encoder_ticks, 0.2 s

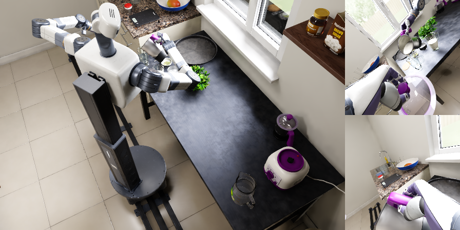R joints 50 12 -69 79 38 -24 77, 605 171 1054, -5 85 -53, 99 12 9, 0, tips 15 39 122, 21 53 124, 5 45 120, -11 47 118, -28 48 107. L joints 74 94 -100 89 144 -42 -82, 440 508 1028, 12 -10 -99, -72 67 -16, 12, tips 16 -26 123, 24 -58 128, 3 -49 124, -12 -47 122, -28 -49 109. Torso joints 849. Base. Camera -626 -893 2359, 47 37 -80, 57 -82 -5
2617,2189,1268,2948,2485,1778,2929,0,15,39,122,21,53,124,5,45,120,-11,47,118,-28,48,107,2888,3115,906,3066,3687,1574,1119,12,16,-26,123,24,-58,128,3,-49,124,-12,-47,122,-28,-49,109,849,0,0,2048

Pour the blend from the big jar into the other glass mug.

2617,2191,1271,2958,2477,1768,2932,0,20,72,105,19,26,109,5,43,119,-13,60,125,-26,46,107,2888,3118,907,3070,3685,1575,1120,0,21,-63,108,18,-25,112,5,-42,121,-12,-47,122,-28,-49,109,850,0,0,2048
